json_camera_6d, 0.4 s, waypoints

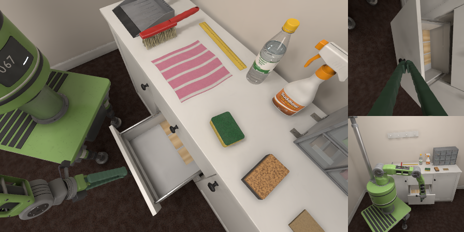R -246 263 722, 47 9 88, 69 -66 -30, 0. Camera 1271, -1 -43 -90
{"arm": {"position": [-0.246, 0.263, 0.722], "rotation": [-0.547, -0.750, 0.371, 0.692, -0.655, -0.303], "gripper": 0.000}}

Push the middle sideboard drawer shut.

{"arm": {"position": [-0.214, 0.244, 0.731], "rotation": [-0.548, -0.750, 0.371, 0.692, -0.655, -0.302], "gripper": 0.000}}
